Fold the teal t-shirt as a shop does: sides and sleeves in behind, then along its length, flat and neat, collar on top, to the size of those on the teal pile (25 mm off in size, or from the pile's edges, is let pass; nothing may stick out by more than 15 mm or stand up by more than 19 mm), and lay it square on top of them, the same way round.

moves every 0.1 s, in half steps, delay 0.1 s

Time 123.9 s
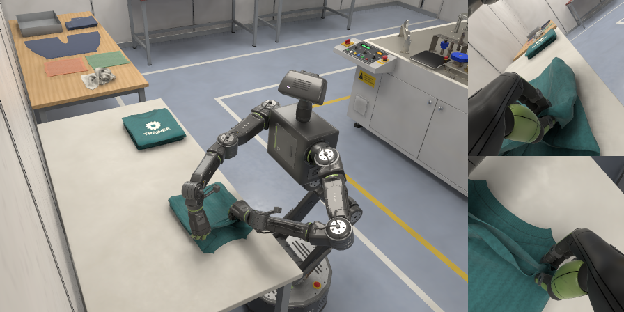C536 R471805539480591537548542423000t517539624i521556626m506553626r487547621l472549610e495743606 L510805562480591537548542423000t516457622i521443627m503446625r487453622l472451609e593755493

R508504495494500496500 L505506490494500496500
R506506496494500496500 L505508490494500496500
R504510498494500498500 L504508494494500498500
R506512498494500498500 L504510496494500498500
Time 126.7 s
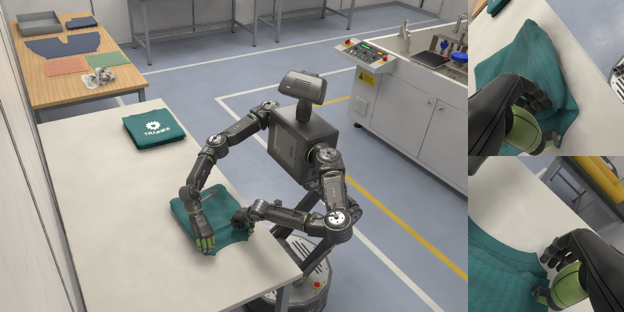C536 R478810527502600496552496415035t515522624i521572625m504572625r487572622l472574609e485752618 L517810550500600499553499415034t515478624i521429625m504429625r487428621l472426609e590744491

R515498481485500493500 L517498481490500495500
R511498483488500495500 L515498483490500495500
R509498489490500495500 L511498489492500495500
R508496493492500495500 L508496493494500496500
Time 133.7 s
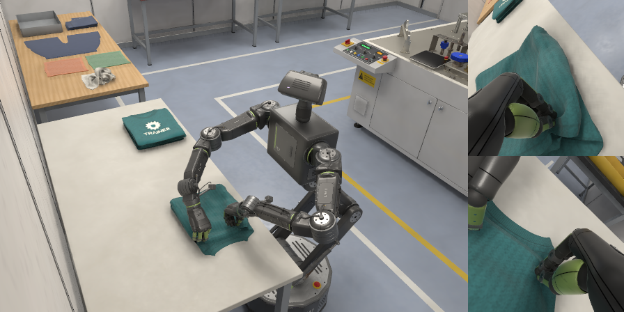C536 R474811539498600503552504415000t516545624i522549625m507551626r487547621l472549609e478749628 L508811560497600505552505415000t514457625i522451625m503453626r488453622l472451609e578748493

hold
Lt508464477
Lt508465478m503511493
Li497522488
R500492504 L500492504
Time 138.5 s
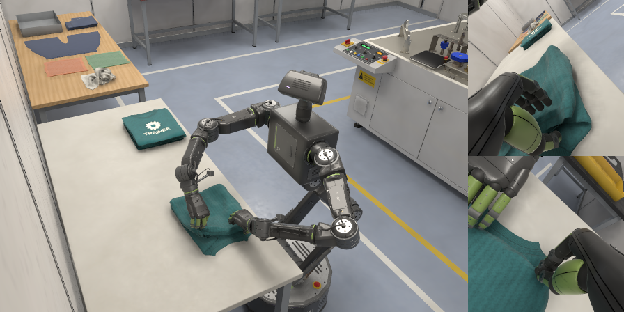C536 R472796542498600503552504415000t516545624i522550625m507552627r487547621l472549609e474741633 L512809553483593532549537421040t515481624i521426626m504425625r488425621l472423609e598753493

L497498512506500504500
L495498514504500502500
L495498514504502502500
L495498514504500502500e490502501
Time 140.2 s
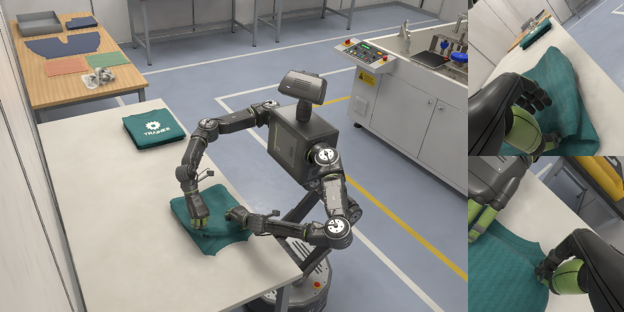C536 R472796542498600503552504415000t516545624i522550625m507552627r487547621l472549609e474741633 L509810559484594529550533420040t515481624i521426626m504425625r488425621l472423609e591753493

L498504506479500492500e470474498
L498504506481500489500
L498502506481498491500
L500500504488498495500
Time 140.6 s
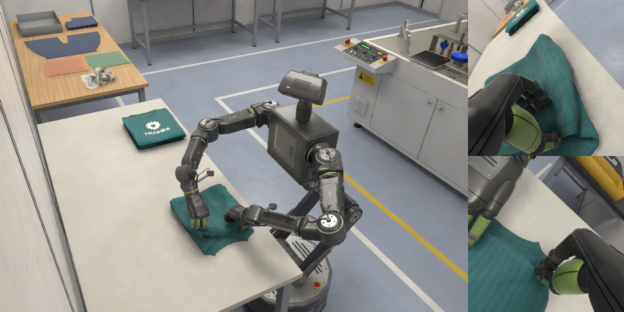C536 R472796542498600503552504415000t516545624i522550625m507552627r487547621l472549609e474741633 L509812559492598515551517416040t515481624i521426626m504425625r488425621l472423609e584748492

hold
hold
hold
Lt500496500i500504500m500503500r500503500l500503500
Lt500495500i500506500m500504500r500505500l500505500
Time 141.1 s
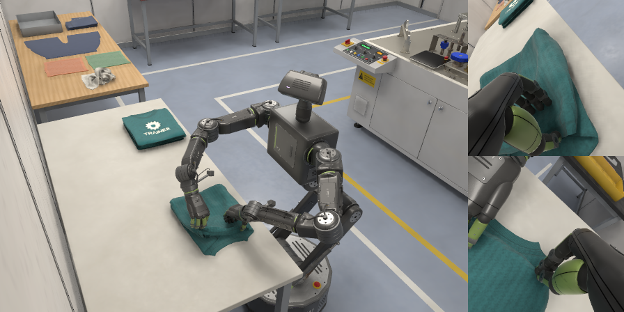C536 R472796542498600503552504415000t516545624i522550625m507552627r487547621l472549609e474741633 L509812559494599510552512416040t515481624i521426626m504425625r488425621l472423609e582746493

L500498502t500495500i500506500m500504500
Lt500496500i500506500m500504500r500505500l500505500
Lt500496500i500506500m500504500r500505500l500505500
Lt500496500i500506500m500504500r500505500l500505500
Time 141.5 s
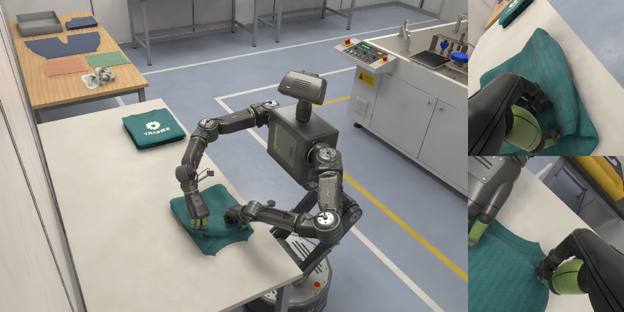C536 R472796542498600503552504415000t516545624i522550625m507552627r487547621l472549609e474741633 L509812559494599510552512416029t515476624i521433626m504430625r488431621l472429609e582746493

Lt500496500i500506500m500504500r500505500l500506500
Lt500495500i500506500m500504500r500505500l500506500
Lt500495500i500506500m500504500r500505500l500506500
Lt500495500i500507499m500504500r500505500l500506500
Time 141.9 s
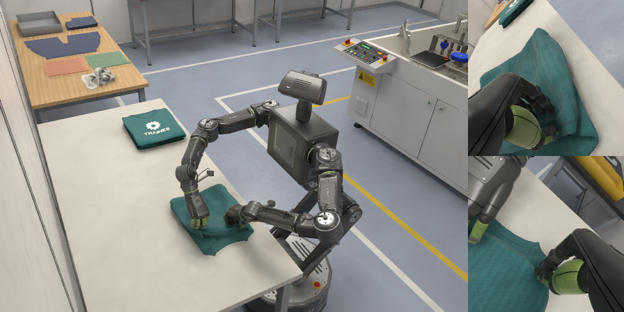C536 R472796542498600503552504415000t516545624i522550625m507552627r487547621l472549609e474741633 L509812559494599510552512416018t515471624i521440626m504435625r488437621l472436609e582746493

Lt500495500i500507499m500504500r500505500l501506500
Lt500495500i500506500m500504500r500505500l501506500
Lt500495500i499505500m500505500r500505500l500506500
Lt500494500i499506499m500505500r500505500l500506500
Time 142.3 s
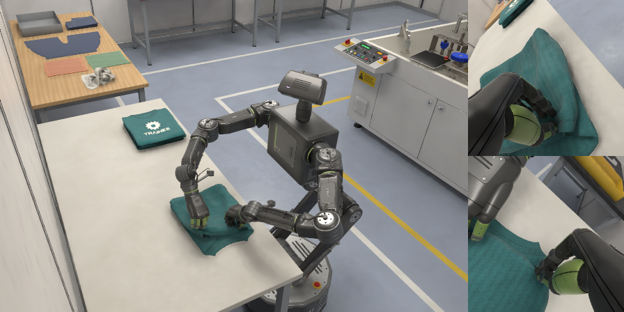C536 R472796542498600503552504415000t516545624i522550625m507552627r487547621l472549609e474741633 L509812559494599510552512416006t515465625i522448626m504440625r488443622l473444609e582746493

Lt500494499m500505500r500505500l500505500
Lt500493499m500505500r500505500
Lt500496499i500502499m500505500r500505500
Lm500505500
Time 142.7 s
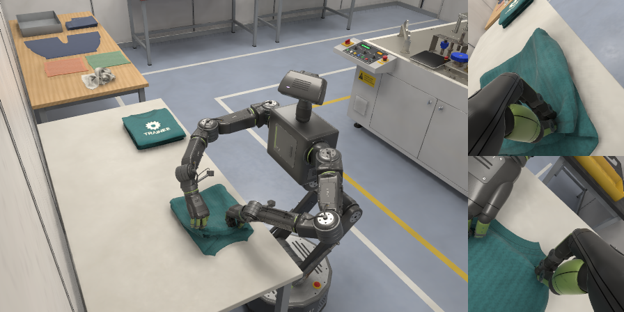C536 R472796542498600503552504415000t516545624i522550625m507552627r487547621l472549609e474741633 L509812559494599510552512416000t515464625i521450626m504446625r487450622l472450610e582746493

Lm500506500
Lt501489497i500504499m500502499
Lt503472490i499512495m500505496
Lt505458480i497520490m501509494
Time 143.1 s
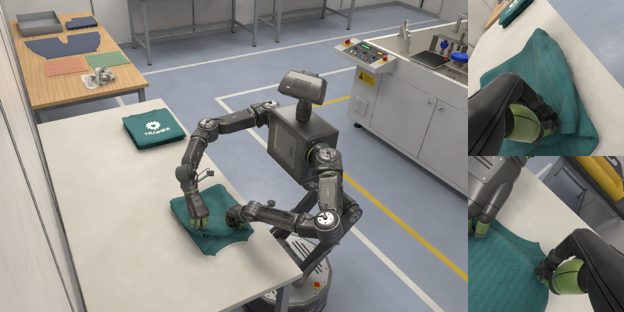C536 R472796542498600503552504415000t516545624i522550625m507552627r487547621l472549609e474741633 L509812559494599510552512416000t514465626i521451625m504450626r487453622l472451610e582746493

Lt506454474i495524487m501511493
L502500502
Lt507467479i496520489
hold
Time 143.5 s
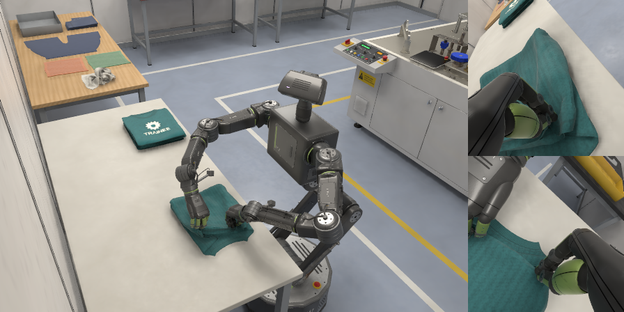C536 R472796542498600503552504415000t516545624i522550625m507552627r487547621l472549609e474741633 L509812559494599510552512416000t514451622i522454624m505448626r487453622l472451610e582746493

L502498500t508470481
hold
hold
L502500502
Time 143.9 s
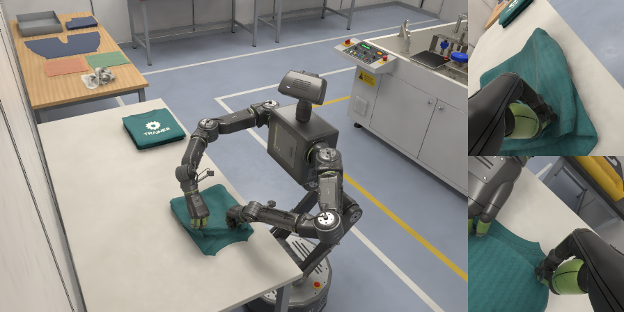C536 R472796542498600503552504415000t516545624i522550625m507552627r487547621l472549609e474741633 L509812558494599510552512416000t513449621i521454624m505447626r487453622l472451610e582746492

hold
L502500500
hold
hold
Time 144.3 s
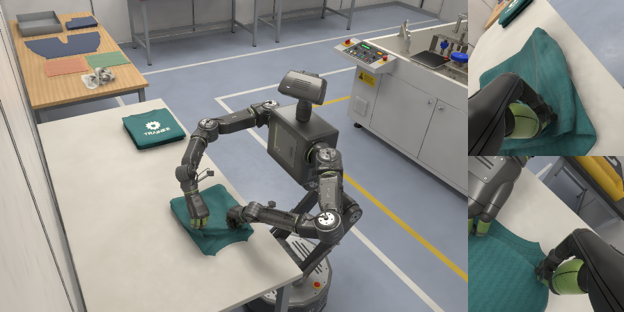C536 R472796542498600503552504415000t516545624i522550625m507552627r487547621l472549609e474741633 L509813558494599510552512416000t513449621i521454624m505447626r487453622l472451610e583747492

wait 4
L500490504
L500480504
L499470508498502498500
L497462510
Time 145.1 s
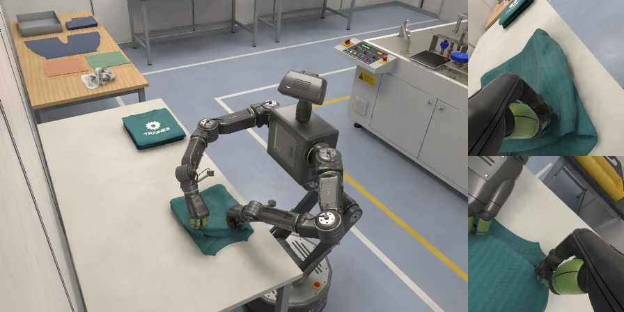C536 R472796542498600503552504415000t516545624i522550625m507552627r487547621l472549609e474741633 L509811558494599510552512416000t513449621i521454624m505447626r487453622l472451610e583746492

L495458514498500498500m500514492
L495460514496500496500e482474501
L493460517494500498500
L493464519496500498500t504487494i498507496m496510495r500496500l500496500
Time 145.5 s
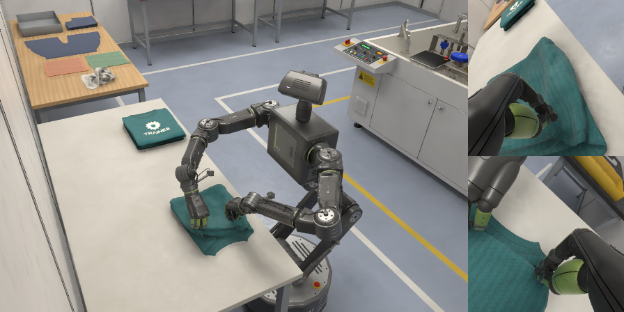C536 R472796542498600503552504415000t516545624i522550626m507552627r487547621l472549609e474741633 L508803560496600508552509415000t513449621i521454624m509445627r488453622l472451610e580742492

L495472516498500498500
L495478510498500498500t506477487i498513493m497513493
L498488506t507479489i499512494
L500494504t505486493i500508497m500510495
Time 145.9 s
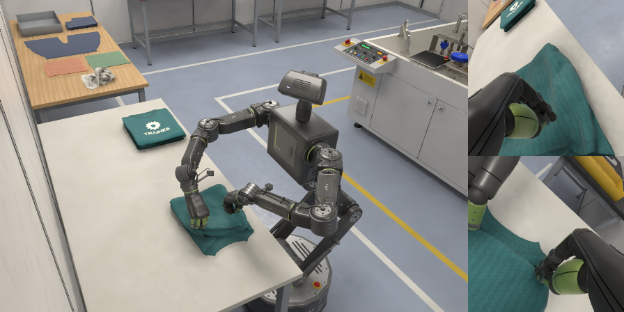C536 R472796542498600503552504415000t516545624i522550625m507552627r487547621l472549609e474741633 L507797563497600506552506415000t511449621i520454624m504445627r488449622l472447609e577738493

Lt504495497i500502500m501507497
Lt502503500i500498501m502504498
Lt501507502i500496502m501502500
Lt501505501i501497501m501503499
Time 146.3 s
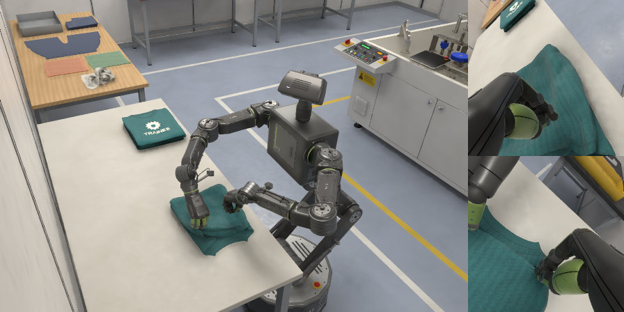C536 R472796542498600503552504415000t516545624i522550626m507552627r487547621l472549609e474741633 L507796563498600506552506415000t512451621i522453624m503447626r487449622l472447610e576738493

Lt501503501
hold
hold
R499490508 L507496487504500504500t501504501i502496501m500501499r500499500l500499500
R497484510 L514494473511498507500t500514502i503488503m499490501r499490501l498490502
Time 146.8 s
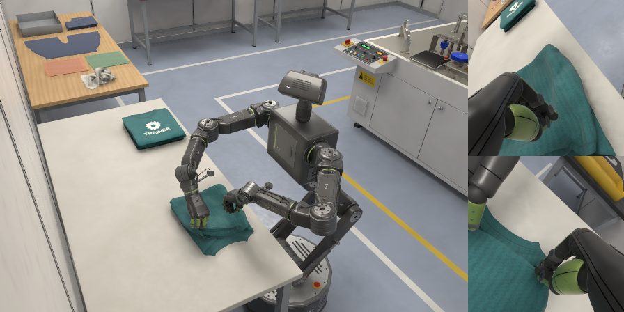C536 R472796542498600503552504415000t516545624i522550626m507552627r487547621l472549609e474741633 L507796563498600506552506415000t512453621i523453624m503447627r487449622l472447610e576738493

R497480510 L518494467515498509500t500531502i503472504m499479502r499476501l498477502
R499482510 L516496469515500509500t500537501i503461503m500472501r500474500l500474500
R497482510 L514496471517502507500t501526500i500471500m501482499l501481499
R495484510 L512498473517502507500i498483499m501487498r501489499l502489498
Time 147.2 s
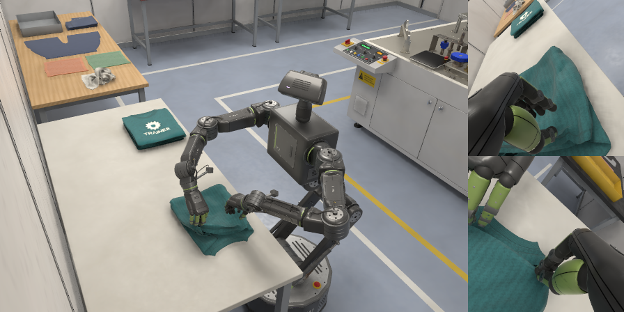C536 R471793544498600503552504415000t516545624i522550626m507552627r487547621l472549609e473739634 L509795556491598515552517416035t512479624i525432629m502428628r487428623l470426612e588741491

R495482508 L510498475517500507500t502504500i497491497m501494498r500493499l501493498
R497482508 L510498477515500509500t501501501i498498498l501496499
R497482508 L510500479515500509500t501500501
R497482510 L509504481517500509500
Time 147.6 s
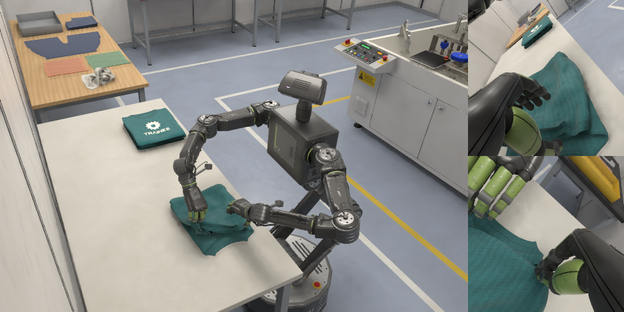C536 R470790545498600503552504415000t516545624i522550626m507552627r487547621l472549609e473737636 L511795551485595527550530419062t513492623i523414627m504415626r487416622l472413609e597745491

R497482510 L507510481519502509500i499500499
R497482508 L505514482517502509500t501499500i499500499
R497482508 L505518484517500509500m500501499
R497482510 L505522486517500509500
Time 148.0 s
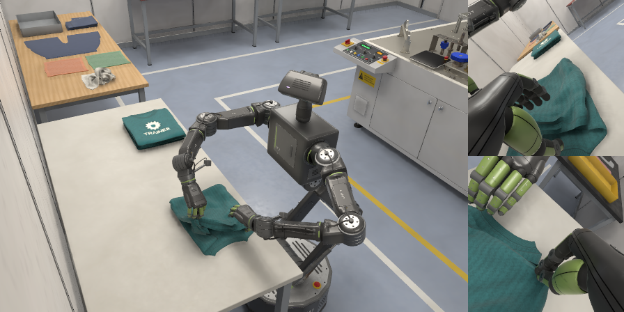C536 R469786546498600503552504415000t516545624i522550626m507552627r487547621l472549609e472735637 L513797546479590539548544424061t514491624i522415626m504415626r487415621l472413609e602749492

R499482510 L503526488519500511500
R499484508 L501524490517500509500
R498490506 L502514494510500505500
hold
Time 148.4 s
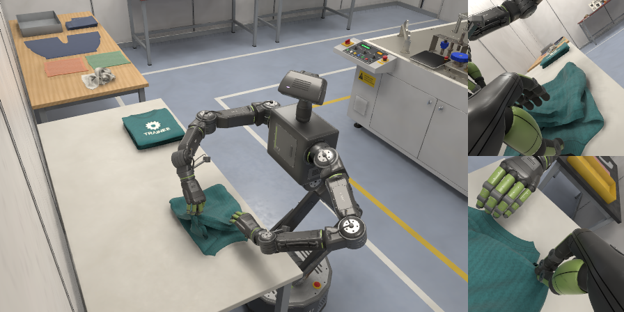C536 R468783548498600503552504415000t516545624i522550626m507552627r487547621l472549609e472734638 L513803543473582550544557431060t515491624i521415625m504416625r487415621l472413609e604754493

hold
L500498504
hold
hold
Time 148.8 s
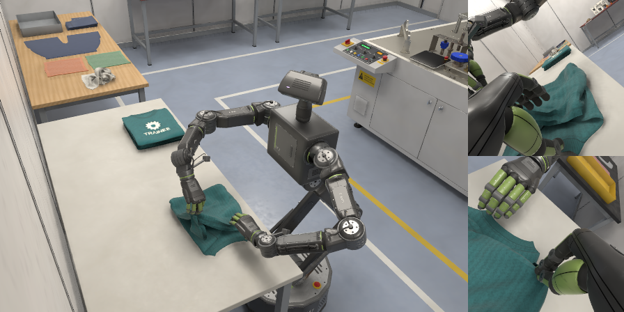C536 R468783548498600503552504415000t516545624i522550626m507552627r487547621l472549609e472734639 L513804543473581551544558431060t515491624i521415625m504416625r487415621l472413609e604755493

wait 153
L494494504498500504500t500502500i500498500m500497500r500498500l500498500
L489492509494500506500t500510500i500490500m500490500r500490500l500492497e498510502
L481490513491498511500l500492497e496516504
L473488516489496515500
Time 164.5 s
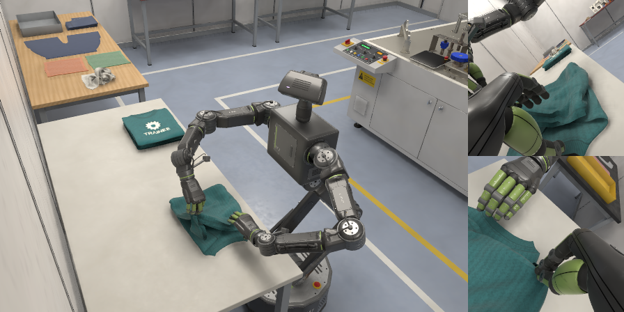C536 R468783548498600503552504415000t516545624i522550626m507552627r487547621l472549609e472734639 L511803544470582549542558430072t514496624i522409626m504410625r487409622l472409608e604756493

L471488516489496519500
L473490516489496519500
L473494518489496517500
L473498520489496517500
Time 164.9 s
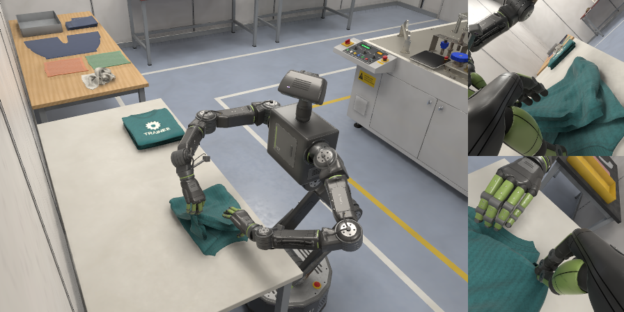C536 R468783548498600503552504415000t516545624i522550626m507552627r487547621l472549609e472733639 L504801546458581541537557426080t514501624i522405625m504406625r487406621l473407608e602758494

L474506522487498515500
L476510522489498515500
L480516522491498513500
L485520517493498511500
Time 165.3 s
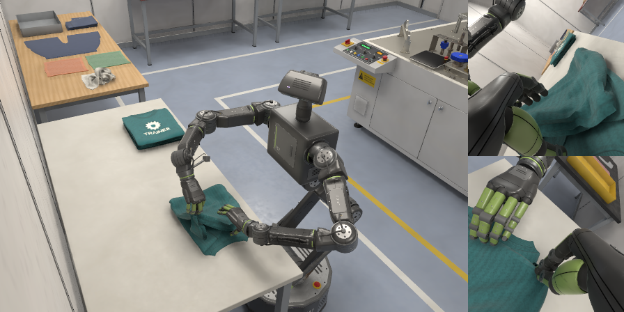C536 R468783548498600503552504415000t516545624i522550626m507552627r487547621l472549609e472733639 L498803550448578534532554422080t514501624i522405625m504406625r487406621l473407608e598761494

L491520511
L494516506498500502500
L498508504
hold
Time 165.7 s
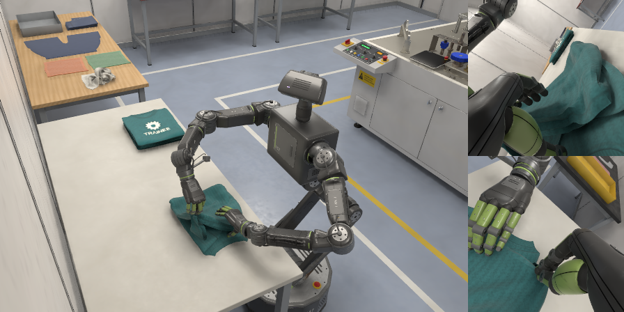C536 R468783548498600503552504415000t516545624i522550626m507552627r487547621l472549609e472733639 L496807552445578531530553421080t514501624i522405625m504406625r487406621l473407608e596764496

hold
hold
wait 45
L496492502506498502500t501510499i499493500m500489500r501492500l499490496
L492484503510498505500
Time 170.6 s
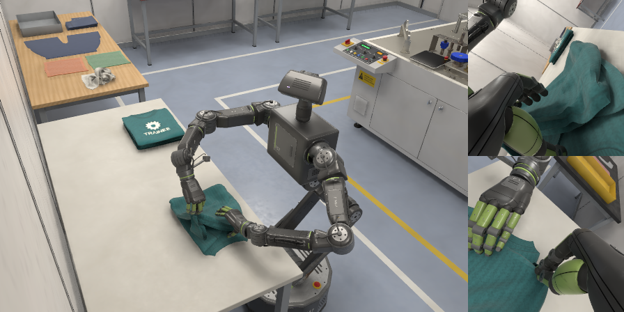C536 R468783548498600503552504415000t516545624i522550626m507552627r487547621l472549609e472733639 L496807552445577532530554421081t514501624i521405626m504406625r487405621l473407608e596764496

L490484505513500507500i500494499r500492500l499492496
L490486507510500505500t500502500i500497499
L493490509506500504500e497524510
L493494511504500504500r500499500
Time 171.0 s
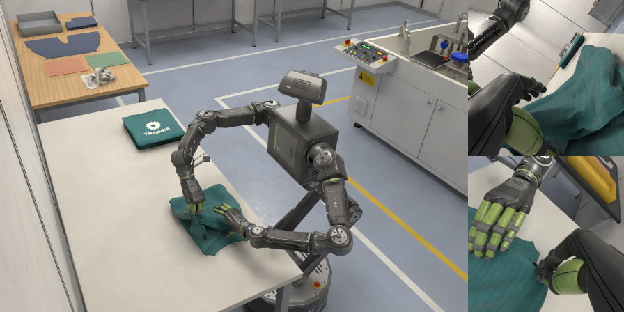C536 R468783548498600503552504415000t516545624i522550626m507552627r487547621l472549609e472733639 L493804553442572537528561426096t515511623i521397625m504395625r487396622l472400604e596768497

L493498513
L491500513
L491500515
L491500519
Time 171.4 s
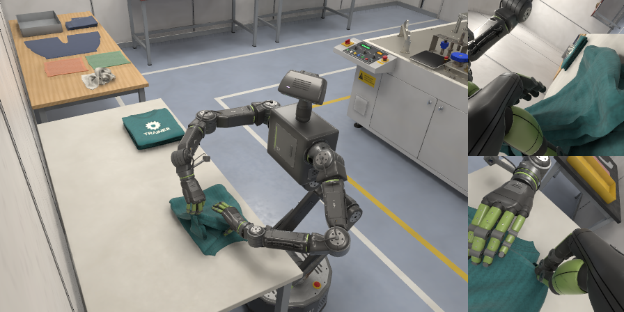C536 R468783548498600503552504415000t516545624i522550626m507552627r487547621l472549609e472733639 L491804555441571539528563427096t515511623i521396625m504395625r487395622l472399604e595771499

L490498523
L490498523
L492496525
L492496523
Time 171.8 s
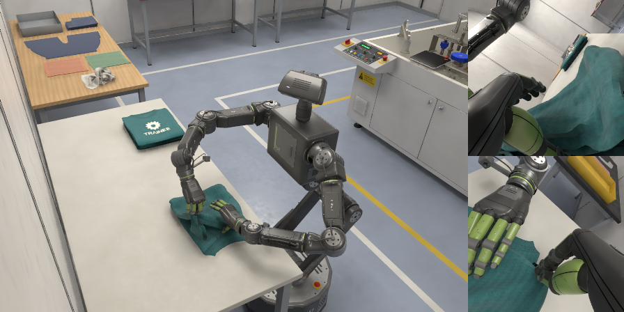C536 R468783548498600503552504415000t516545624i522550626m507552627r487547621l472549609e472733639 L489804559441571539528563427096t515511623i521396625m504395625r487395622l472399604e592772499

L494494521l500498499
L498492520
L499488518500500498500l500498499
L499486516
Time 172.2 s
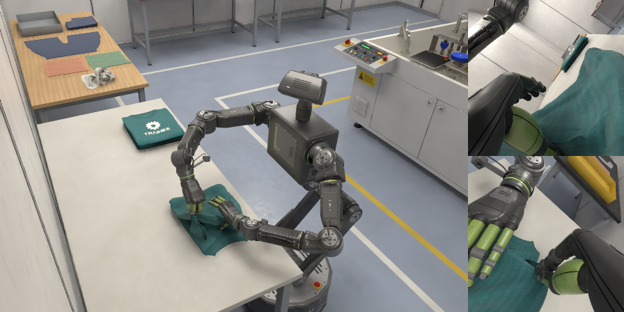C536 R468783548498600503552504415000t516545624i522550626m507552627r487547621l472549609e472733639 L488803564441571539528563427096t515511623i521396625m504395625r487395622l472397603e589773500

L501484514502502498500
L503482514
hold
hold
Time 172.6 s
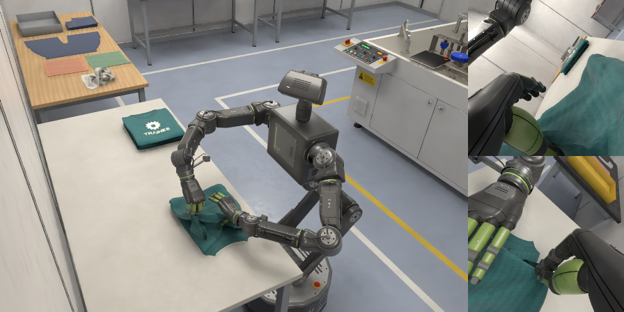C536 R468783548498600503552504415000t516545624i522550626m507552627r487547621l472549609e472733638 L488800566442571540528563428096t515511623i521396625m504395625r487395622l472397603e588771499

hold
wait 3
L502500502500502500500t500491501i500508501m500506501r500505500l500504502
L502504502
L502506504m500506500r500505500
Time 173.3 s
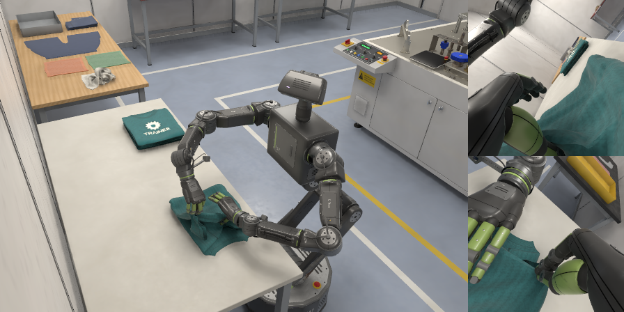C536 R468783548498600503552504415000t516545624i522550626m507552627r487547621l472549609e472733638 L488800566443571541527563427091t515506624i521401625m504398625r487398622l472399604e588771499

L500506504t500495500i500504500m500504500r500505500
L500504504t500495500i500504500m500504500r500505500
L502504504t500495500i500504500m500505500r500505500l500496498
L502504502t500495500i500504500m500505500r500505500
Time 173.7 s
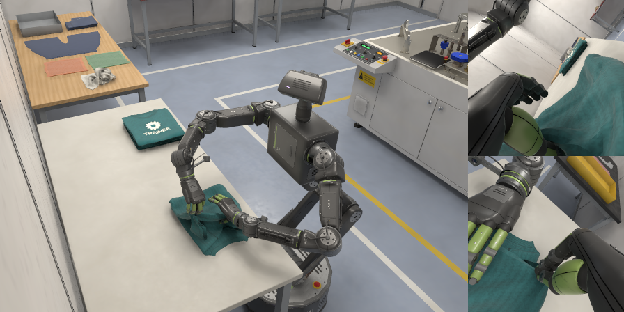C536 R468783548498600503552504415000t516545624i522550626m507552627r487547621l472549609e472733638 L488802566443571541527563427078t515499624i521407626m504404626r488404622l472401605e588772500

Lt500495500i500504500m500505500r500505500
L502502502t500495500i500504500m500505500r500505500
L502502504t500495500i500504500m500505500r500505500
L502502502t500496500i500504500m500505500r500505500
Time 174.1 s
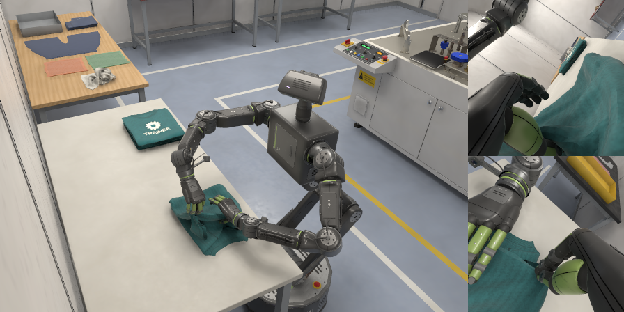C536 R468783548498600503552504415000t516545624i522550626m507552627r487547621l472549609e472733639 L488803566443571540527563427066t515493624i521412626m504411625r488411622l472397603e588773500

Lt500496500i500504500m500505500r500505500
L502500502500500498500t500496500i500504500m500505500r500505500
L502500502t500496500i500504500m500505500r500505500
L502500500502500498500t500497500i500505500m500505500r500505500
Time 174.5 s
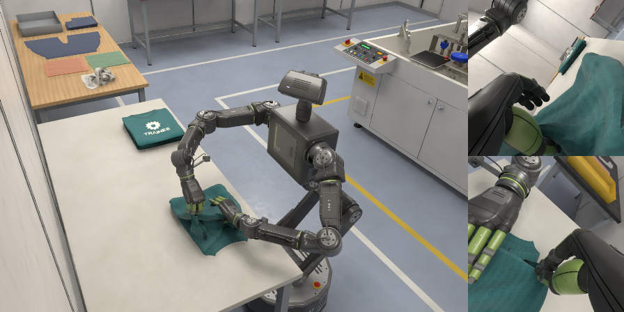C536 R468783548498600503552504415000t516545624i522550626m507552627r487547621l472549609e472733639 L489804566443572541528563427056t515488624i521417626m504417625r488417622l472397603e588773500

L502500500t500497500i500505500m500505500r500505500
L502502502t500497500i500505500m500505500r500505500
L502502502500502498500t500497500i500505500m500505500r500505500
L502500500t500502500i500505500m500505500r500505500
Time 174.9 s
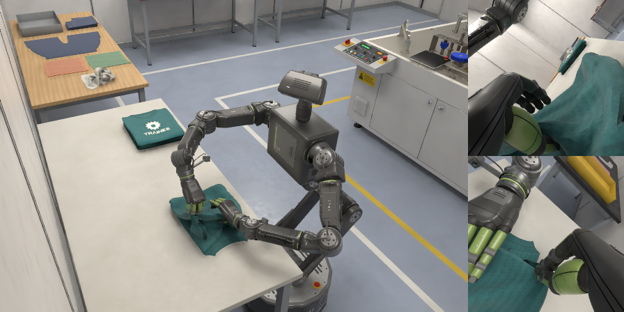C536 R468783548498600503552504415000t516545624i522550626m507552627r487547621l472549609e472733639 L489805566444572541528563428046t515484624i521424626m504424625r488423622l472397603e589773500

L502500500502500498500i500506500m500505500r500505500
L504500498t500503500i500506500m500505500r500505500
L504500498i500506500m500505500r500505500
L502500500500500498500i500506500m500505500r500505500
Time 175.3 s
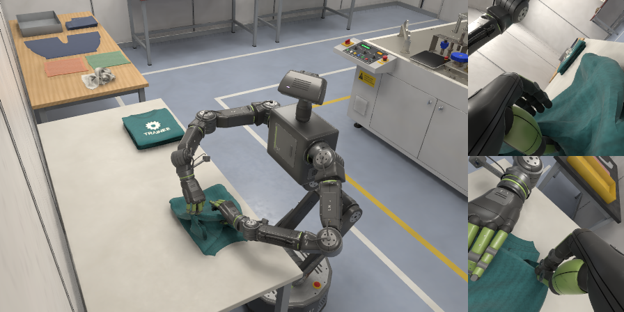C536 R468783548498600503552504415000t516545624i522550626m507552627r487547621l472549609e472733639 L489805565445572542529564429041t515487624i521431626m504430626r488430622l472397603e589774500

L502500500i500506500m500505500r500505500
L504500498502500498500i500506500m500506500r500505500
L504502498i500506500m500506500r500505500
L502502498500502498500i500506500m500506500r500505500
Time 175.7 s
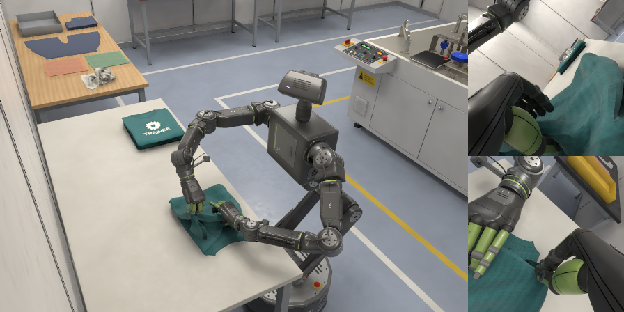C536 R468783548498600503552504415000t516545624i522550626m507552627r487547621l472549609e472733639 L490806564446573543530564429034t515487624i521438626m504437626r488436622l472397603e589774500

L502500498500502498500i500506500m500506500r500505500
L502500500500500498500i500507500m500506500r500505500
L504500500500500498500i500507500m500506500r500505500
L504500498500500498500i500507499m500506500r500505500
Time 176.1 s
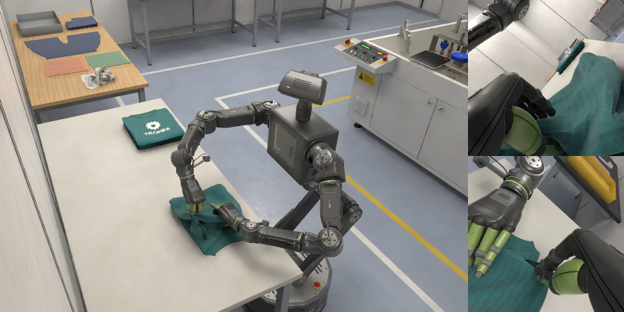C536 R468783548498600503552504415000t516545624i522550626m507552627r487547621l472549609e472733639 L490806564448573543530564429027t515487624i521446626m504444626r488442622l472397603e589774500

L502500498500500498500i500506498m500506499r500505500
L502500500500500498500m500506500r500505500
Lt500493499m500501499r500507500
L502498500t501486499i500504499m500501499
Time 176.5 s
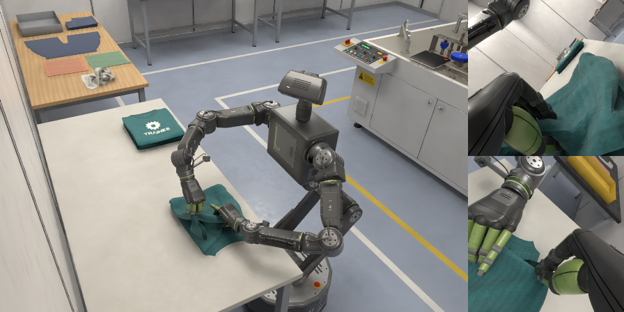C536 R468783548498600503552504415000t516545624i522550626m507552627r487547621l472549609e472733639 L491807563449574544531563429019t515487624i521453624m504452626r488448622l472397603e590773500

Lt501480497i499508497m501503498
L500498502500500498500t501483497i499508496m501504498
Lt501488497i499506497m500505498
Lm500504499
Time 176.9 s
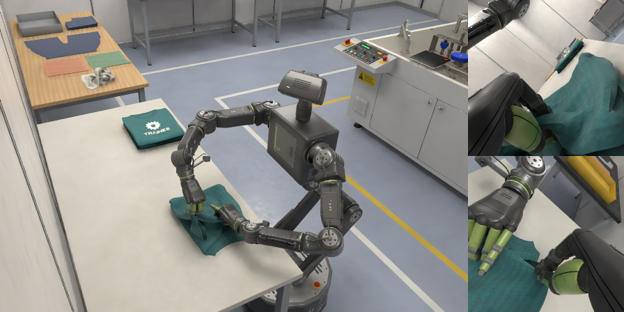C536 R468783548498600503552504415000t516545624i522550626m507552627r487547621l472549609e472733639 L491807563449574544532563429001t516471623i520456623m505454623r488453622l472397603e590773500

hold
Lt501490498
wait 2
Lt501489497i501507497
hold
L502496502
